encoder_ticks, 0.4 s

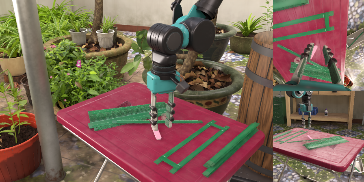R joints -57 61 143 0 90 -78, 609 575 582, 0 1 -100, 70 71 0, 34. Camera 403 1238 1005, 36 -83 -42, -92 -40 -1
1401,2748,3670,2053,3069,1157,34

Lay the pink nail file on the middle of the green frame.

1452,2745,3710,2052,3070,1237,34
